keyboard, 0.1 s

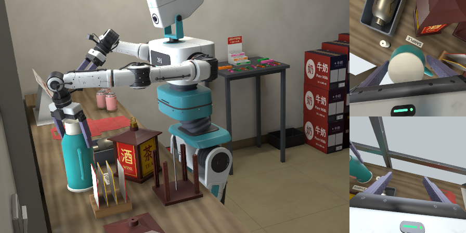R -483 437 1977, -65 68 -33, -45 0 89, 107. L -424 592 1603, 12 98 18, 83 0 -56, 128. Base. Camera 783, -2 31 95, 100 7 0

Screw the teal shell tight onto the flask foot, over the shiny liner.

L> r9
